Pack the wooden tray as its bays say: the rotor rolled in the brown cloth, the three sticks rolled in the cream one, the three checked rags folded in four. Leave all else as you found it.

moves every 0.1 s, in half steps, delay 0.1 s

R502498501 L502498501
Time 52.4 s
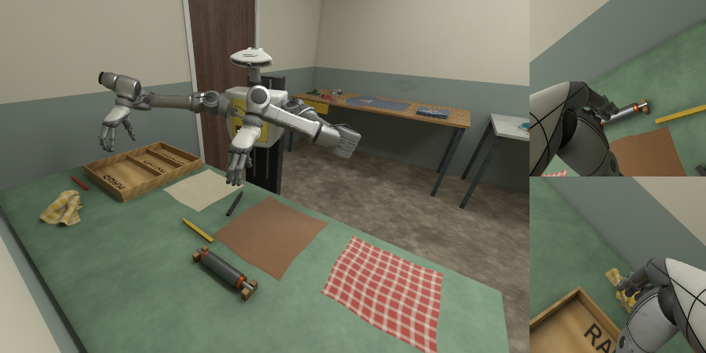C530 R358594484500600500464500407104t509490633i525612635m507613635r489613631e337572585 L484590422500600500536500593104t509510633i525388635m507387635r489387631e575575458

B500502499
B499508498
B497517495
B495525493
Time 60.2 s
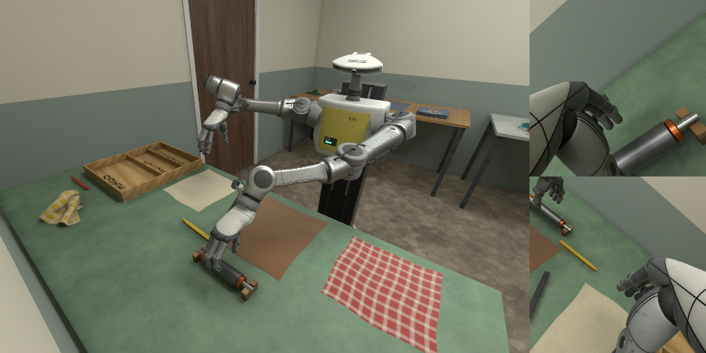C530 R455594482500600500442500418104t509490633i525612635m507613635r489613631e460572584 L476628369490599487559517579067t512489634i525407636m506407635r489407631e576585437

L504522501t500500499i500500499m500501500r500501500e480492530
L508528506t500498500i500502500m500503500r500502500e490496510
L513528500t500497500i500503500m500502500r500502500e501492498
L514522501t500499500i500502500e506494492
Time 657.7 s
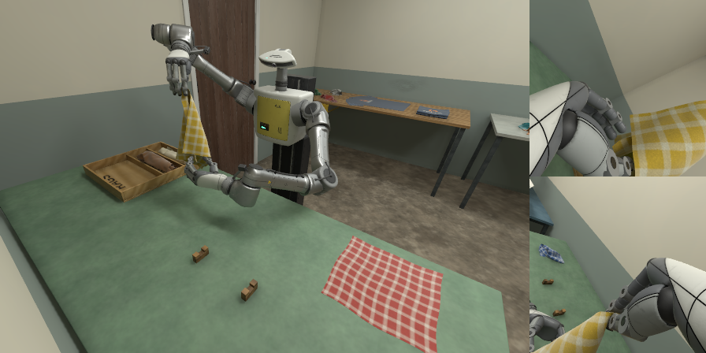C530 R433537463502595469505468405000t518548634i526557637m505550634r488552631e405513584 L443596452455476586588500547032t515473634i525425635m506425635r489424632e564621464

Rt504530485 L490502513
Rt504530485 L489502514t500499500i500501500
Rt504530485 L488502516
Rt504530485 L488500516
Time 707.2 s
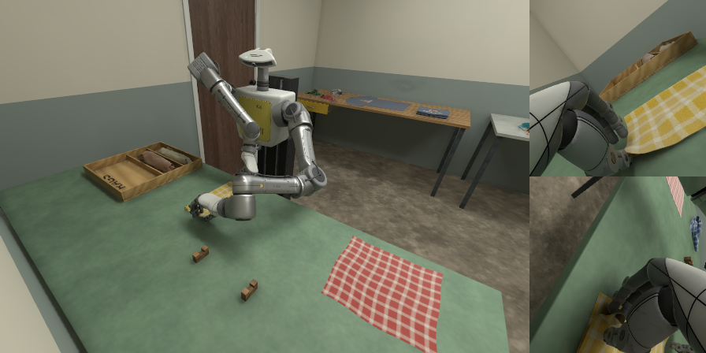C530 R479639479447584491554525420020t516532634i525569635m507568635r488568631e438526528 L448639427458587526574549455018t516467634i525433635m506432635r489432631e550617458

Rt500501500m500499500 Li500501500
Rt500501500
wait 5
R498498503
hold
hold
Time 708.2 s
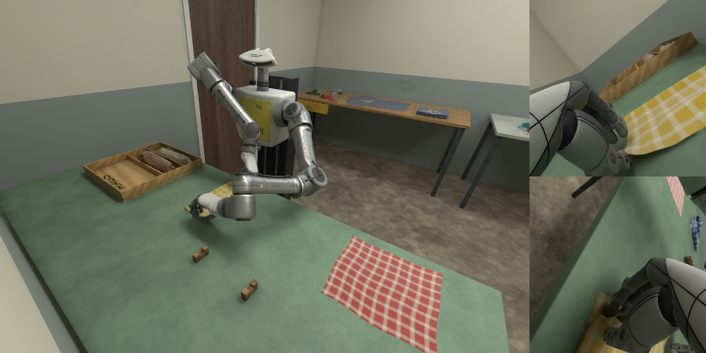C530 R479639479447584491554525420018t516534634i525568635m506567635r488568631e438526528 L448639427458587526574549455018t516467634i525433635m506432635r489432631e550617458

hold
R512498494494500498500 L509496495498500499500
R524496486489500494500e502518491 L520496487496500495500
R532494482488500493500e500522490 L525496484496500495500
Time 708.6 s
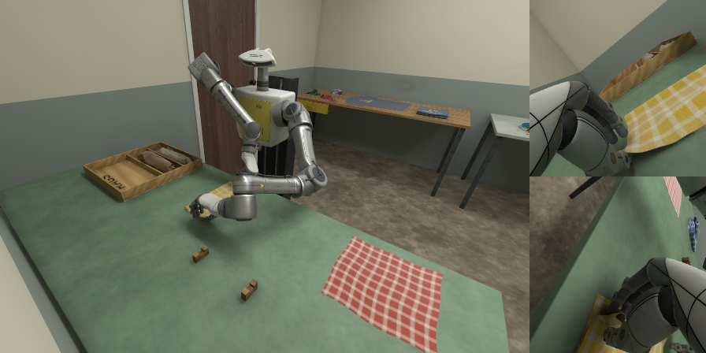C530 R481639477448585489554522419018t516534634i525567635m506567635r488568631e439526528 L450639426458587525575549455018t516467634i525433635m506432635r489432631e551617457

R530494480490500493500t500499500i500501500m500501500r500501500 L524496486496500495500t500501500i500499500m500499500r500499500
R533496477490500493500e503528487 L521494486496500492500
R536496477491500495500t500499500i500501500m500502500r500501500e498538483 L521494486495500491500t500501500i500498500r500499500
R534498478491500495500t500499500i500501500e504534485 L520494487495502491500
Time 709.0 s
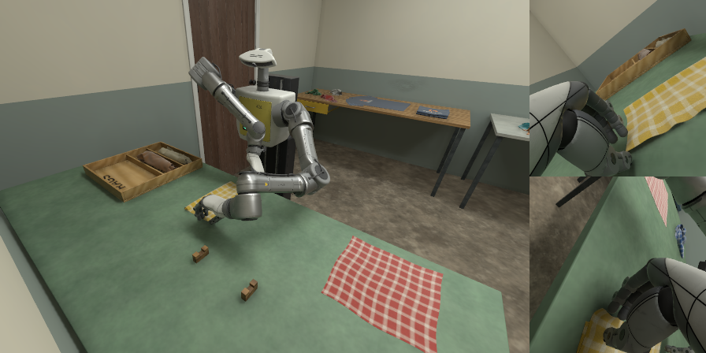C530 R488638472452586483555514417019t516533634i525568635m506568635r488569631e439530526 L455639422463590523577543453020t516467634i525432635m506431635r489431631e552614456

R529498482492500494500t500498500i500502500m500502500r500502500 L519492489495500491500t500502500i500498500m500498500r500498500
R519494489493502492500 L515490494493496490500
R508490496495506491500t500498500i500502500r500502500 L511488496493494490500t500502500i500498500m500498500r500498500
R499482502497510490500t500498500i500502500m500502500r500502500 L508480499493492490500t500502500m500498500r500498500e513476493
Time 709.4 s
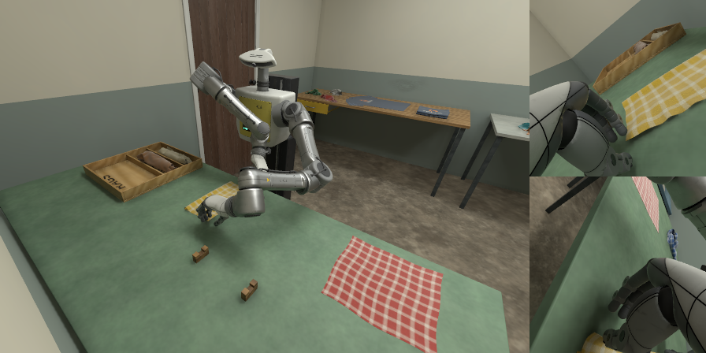C530 R493637468456587480554508416023t515531634i525570635m507570635r488571631e440534524 L459638419469593518580536453024t515469634i525430635m506430635r489429631e554611455

R495472504499512489500 L507472500494488488500i500498500r500498500
R493462502497514488500t500498500i500502500m500503500r500502500 L506464505494486488500t500502500i500498500m500498500r500498500
R492454504497514488500 L505458506494486488500t500502500i500498500
R488450506500514487500t500497500i500503500m500502500r500503500 L507452508494488488500t500503500i500497500m500497500r500498500
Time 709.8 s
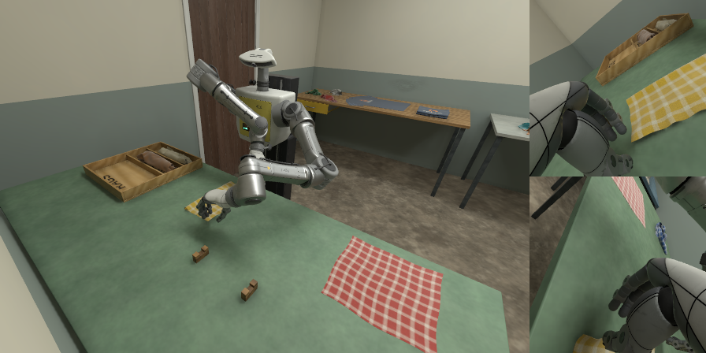C530 R493631468462591482546502411028t515529634i525573635m507573635r488573631e437532526 L461632419476596512587527459028t515471634i525427635m506427635r489427631e558606454

R487450507501512488500i500502500 L505452506495488491500
R491466505500508493500 L502468504496492495500
L500488503
L500498503
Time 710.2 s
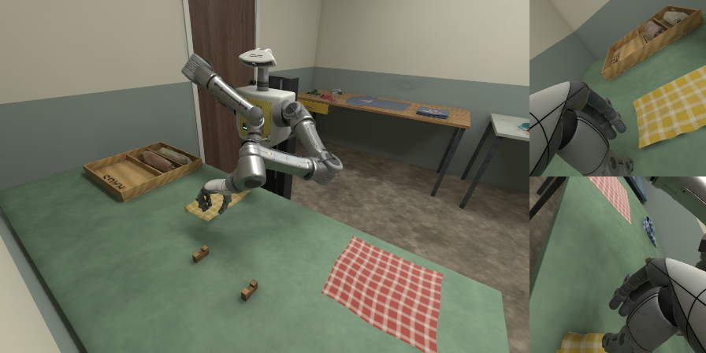C530 R491623469467593485540499408032t515527634i525575635m507574635r488576631e431527529 L462625419481598507591520464033t515474634i525425635m506425635r489425631e561600453

L500498503
R494496505500502500500t500499500i500501500m500502500r500501500 L501496506498498499500t500501500i500499500r500499500
R469494514499510494500 L503494510500488497500
R443492522501518488500t500498500i500502500 L506492515502478494500t500502500i500499500m500498500r500498500
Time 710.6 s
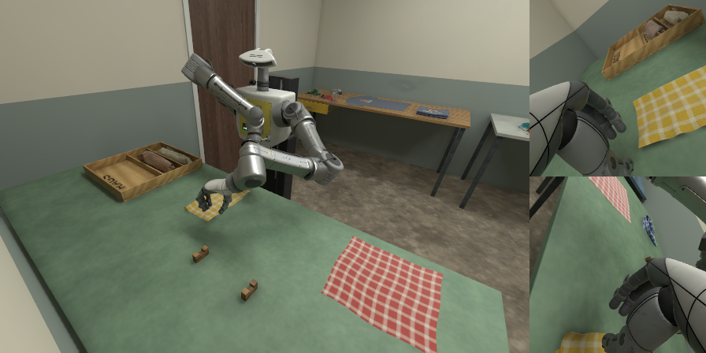C530 R490623469467593485539499408033t515526634i525575635m507576635r488576631e431527529 L462624419482598507592520466034t515474634i525424635m506425635r489424631e562600453

R432492523503522487500r500501500 L507492520503474492500
R432494523504522485500t500498500i500502500m500501500r500502500 L509494522502474491500t500502500i500498500r500498500
R435496518504522485500 L511496521500474493500m500499500
R441496515504524488500t500498500i500501500m500502500 L513496523500472493500t500502500i500498500m500498500r500498500
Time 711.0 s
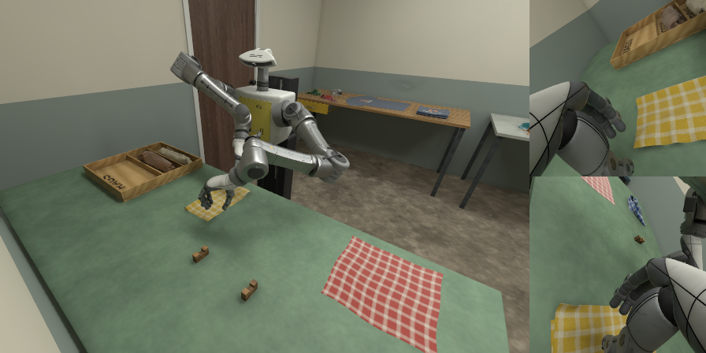C530 R476622474475597491524497403037t514524634i525577635m507577635r488578631e418525533 L464624423486599505598514484037t514476634i525423635m506423635r489422631e568599454

R446498511504524488500i500501500r500501500 L510496526502472494500
R450498507503522487500i500501500m500502500 L512498527502474494500
R453498502501522486500t500499500 L512500530503474492500
R456500499501520486500 L513498533503472492500
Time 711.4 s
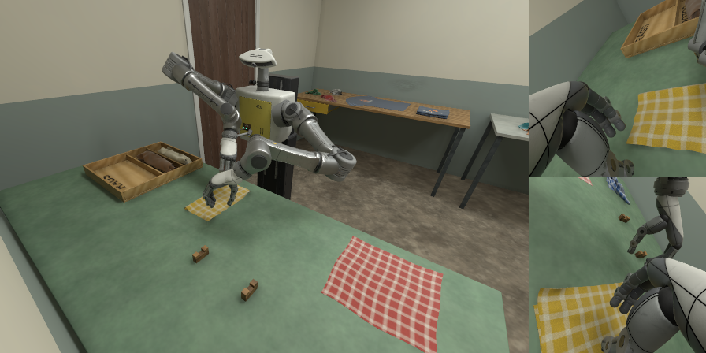C530 R465622475484599497507498400040t514523634i525579635m507579635r488579631e407526538 L467623428490599504599509505040t514477634i525421635m506421635r489421631e575597456

R458502495501518486500 L513502543504472495500
R459508491498518486500 L511506551504474498500
R460512487497518488500 L508510559504474498500
R458516485497518488500 L507514563504472495500
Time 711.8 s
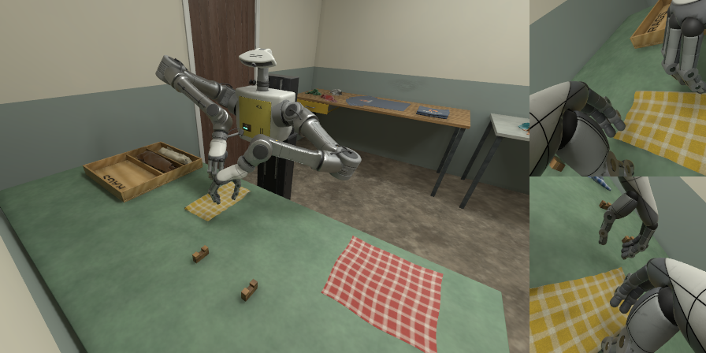C530 R456624474495600498492498400041t514522634i525579635m507579635r488579631e398530542 L469624437492600505597506525040t514477634i525421635m506421635r489421631e580597458

R461520485498518486500 L503518565504472495500
R467526487498518486500 L498520562505472496500
R475528490497518488500e483528499 L494526554505474496500
R482532494497518488500e488530496 L489530544505476496500
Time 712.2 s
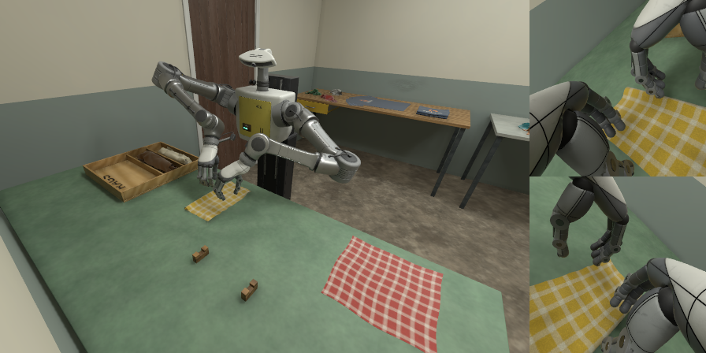C530 R449629470504600498479499402041t514522634i525579635m507579635r488579631e392536543 L469629450494600507589502545040t514477634i525421635m506421635r489421631e582602460

R495542494497512490500e495538486 L486538532504482498500
R508548493498506496500 L483546522501490498500
R508532496498502499500 L489532511
L496510505
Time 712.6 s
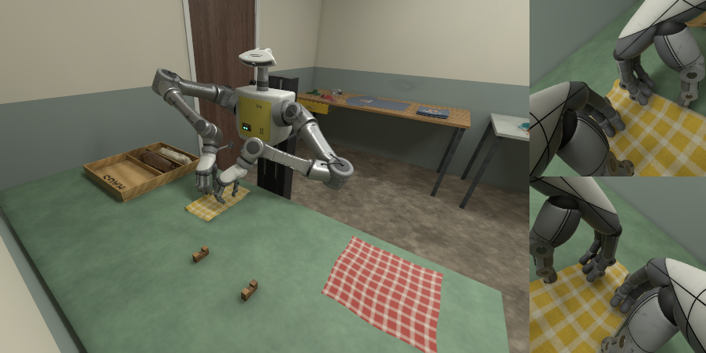C530 R449638468510599496471499404041t514522634i525579635m507579635r488579631e391543541 L466638455494599509583500555040t514477634i525421635m506421635r489421631e577610461

L499498504500500500500
hold
hold
R500502500 L499502502
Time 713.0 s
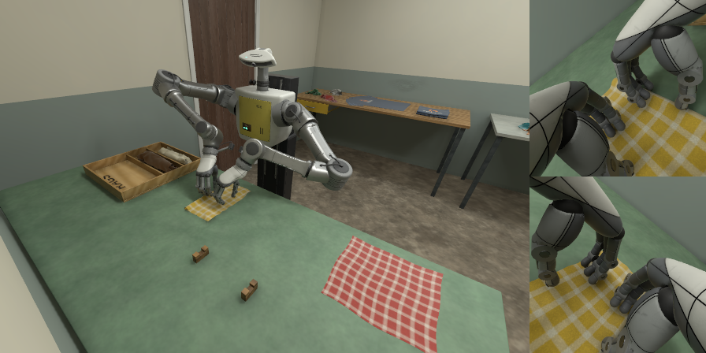C530 R449638468510599496471499404041t514522634i525579635m507579635r488579631e391544540 L466638456494599509583500555040t514477634i525421635m506421635r489421631e576611461

R502508501 L499508502
R500510503 L498510503
R500508503 L498508503
R500508503 L496508505
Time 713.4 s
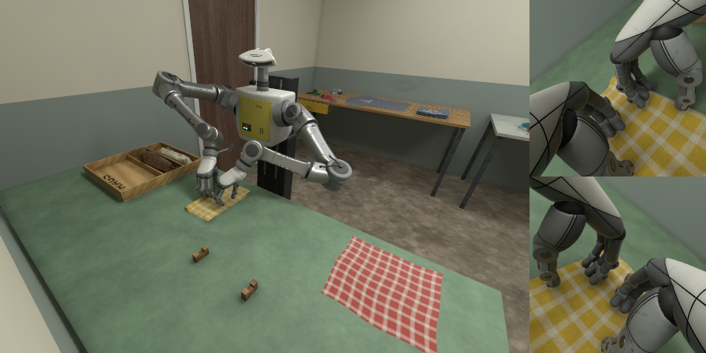C530 R449640468510599496471499404041t514522634i525579635m507579635r488579631e391545540 L466640455494599509583500555040t514477634i525421635m506421635r489421631e576612462

R500508503 L498508506
R499506502 L499506504
hold
hold
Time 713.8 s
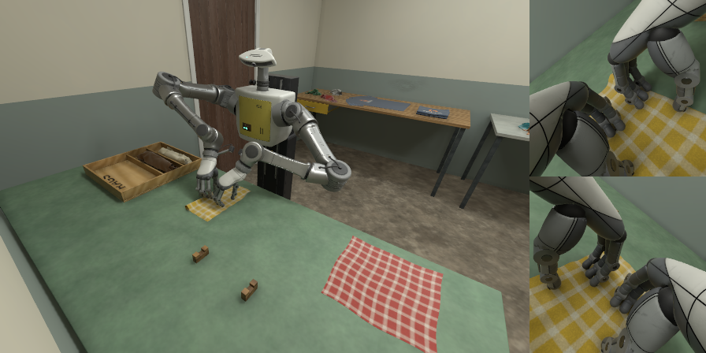C530 R449641468510599495471498404041t514522634i525579635m507579635r488579631e392546539 L466641456494599508583500555040t514477634i525421635m506421635r489421631e576614462

Rt500502500i500498500m500499501r500498500 Lt500498500i500501500m500501500r500502500
Ri500499500m500501501r500496500 Lt500499500i500500501m500499500r500504500
Rt501513498i499493499m500498500r500495500 Lt501488498i500506499m500502500r500505500
Rt502524494i499487497m500494498 Lt502477494i499512497m500506499
Rt503529491i499484496m499491498r500497500 Lt503471491i499516496m500509498r500502500
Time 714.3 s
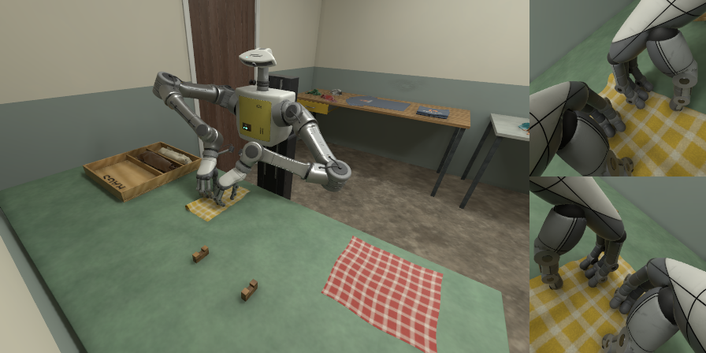C530 R449641467510599495471498404030t515530633i525574635m507578635r488575631e392546539 L466641456494599509583500555031t515470633i525425635m506422635r489425631e576614462

R501502506t501522492i499487496m499491498r500496500 Lt501478492i499513497m500509498r500503500
R501500506t500512496i499492498m500492499r500495500 Lt500488496i499509498m500508499r500504500
Rt499508497i499492498m500494499r500495500 Lt499492498i499508498m500506499r500505500
Rt499509497i499491498m500495500r500495500 Lt499491497i499509497m500505499r500505500
